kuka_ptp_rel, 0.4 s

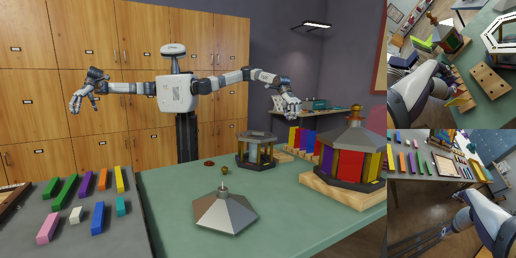R joints 94 57 -80 104 69 -77 47, 601 -271 283, 0 0 -100, 100 0 0, 96, tips 15 -12 123, 21 106 124, 4 106 125, -13 107 122, -28 104 102. L joints 67 131 -86 94 111 -39 -10, 211 743 203, 1 0 -100, -85 -52 0, 8, tips 16 -39 121, 23 -61 124, 6 -62 123, -10 -40 64, -21 -39 58. Torso joints 650. Base. Camera 1306 611 368, -91 -35 -21, -35 93 -4

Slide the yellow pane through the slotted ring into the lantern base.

R: PTP_REL {A1 -0.04, A2 -0.02, A3 -0.01, A4 -0.12, A5 0.02, A6 0.07, A7 -0.09}
L: PTP_REL {A1 5.74, A2 0.04, A3 -7.65, A4 -6.35, A5 2.17, A6 1.03, A7 -6.77}
L: GRIP(21.4)
L: SET_thumb({thumb_x -2.9, thumb_y 23.2, thumb_z 9.0})
L: SET_index({index_x 1.7, index_y -10.0, index_z 3.5})
L: SET_middle({middle_x 1.4, middle_y -10.3, middle_z 5.0})
L: SET_ring({ring_x 0.1, ring_y 0.1, ring_z 3.6})
L: SET_little({little_x -0.3, little_y 0.0, little_z 3.0})
